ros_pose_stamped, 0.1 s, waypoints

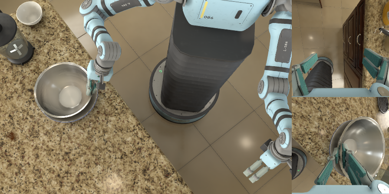R 364 -445 147, 35 -36 -86, 13 -89 43, 9. L 568 211 181, 28 0 -96, 67 -71 20, 120. Camera 657 -187 1166, -27 -4 -96, -14 99 0
right_pose: {position: {x: 0.3637, y: -0.4448, z: 0.1468}, orientation: {x: 0.960, y: 0.101, z: 0.160, w: 0.206}}
right_gripper: {position: 0.0089}
left_pose: {position: {x: 0.5675, y: 0.2112, z: 0.1805}, orientation: {x: 0.917, y: 0.374, z: 0.131, w: 0.053}}
left_gripper: {position: 0.1200}

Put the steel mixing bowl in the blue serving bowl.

right_pose: {position: {x: 0.3624, y: -0.4437, z: 0.1205}, orientation: {x: 0.960, y: 0.098, z: 0.160, w: 0.207}}
right_gripper: {position: 0.0006}
left_pose: {position: {x: 0.5677, y: 0.2117, z: 0.1805}, orientation: {x: 0.917, y: 0.374, z: 0.131, w: 0.053}}
